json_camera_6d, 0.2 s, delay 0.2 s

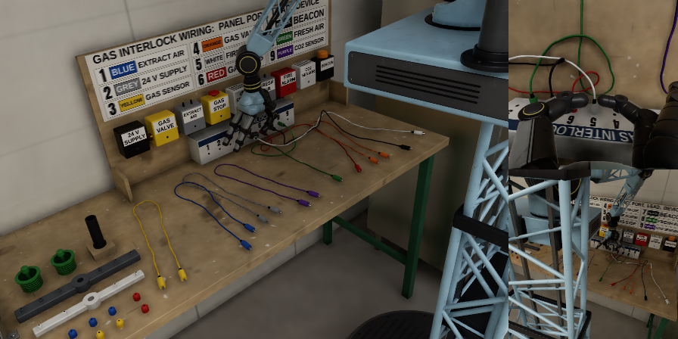R 21 -126 1522, 15 81 57, -78 45 -44, 13, tips 0 -19 158, 30 125 157, 0 17 160, -30 127 154. Base. Camera 757, -9 -85 -53
{"arm": {"position": [0.021, -0.126, 1.522], "rotation": [0.609, 0.380, -0.696, -0.779, 0.448, -0.438], "gripper": 0.013, "thumb": [0.000, -0.019, 0.158], "index": [0.030, 0.125, 0.157], "middle": [0.000, 0.017, 0.160], "ring": [-0.030, 0.127, 0.154]}, "base": [0.000, 0.000, 0.000]}

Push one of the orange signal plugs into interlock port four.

{"arm": {"position": [0.076, -0.149, 1.473], "rotation": [0.121, 0.528, -0.840, -0.982, 0.187, -0.024], "gripper": 0.013, "thumb": [0.000, -0.020, 0.158], "index": [0.030, 0.125, 0.157], "middle": [0.000, 0.016, 0.160], "ring": [-0.030, 0.125, 0.156]}, "base": [0.000, 0.000, 0.000]}
